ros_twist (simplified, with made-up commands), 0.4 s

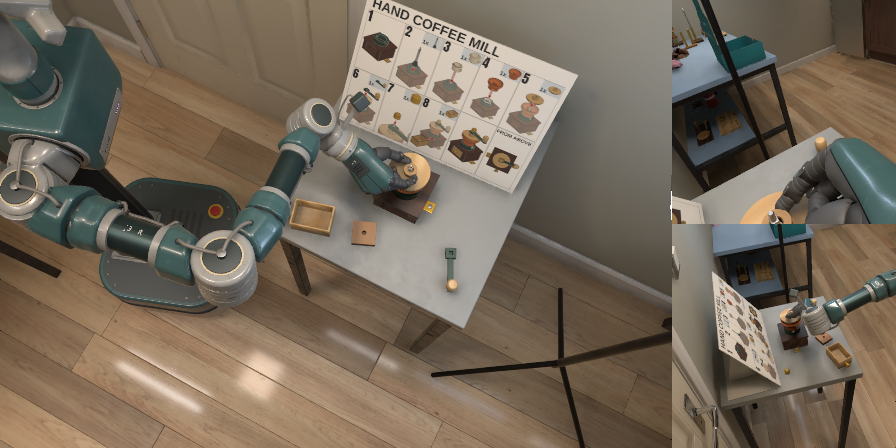R 668 41 148, 68 35 -64, 46 -89 0, 11, tips 16 29 124, 15 65 125, 7 45 64, -10 43 57, -22 42 51. Base. Camera 612 -424 1283, -6 28 -96, 99 15 -2

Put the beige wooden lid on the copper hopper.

twist: {linear: {x: -0.003, y: 0.000, z: -0.012}, angular: {x: 0.00, y: 0.00, z: 0.00}}
gripper: {position: 0.005}
thumb: {thumb_x: -0.001, thumb_y: -0.012, thumb_z: 0.003}
index: {index_x: -0.002, index_y: 0.010, index_z: 0.003}
middle: {middle_x: 0.000, middle_y: 0.000, middle_z: 0.000}
ring: {ring_x: 0.000, ring_y: 0.000, ring_z: 0.000}
little: {little_x: 0.000, little_y: 0.000, little_z: 0.000}
cmd_vel: {linear: {x: 0.000, y: 0.000}, angular: {z: 0.000}}
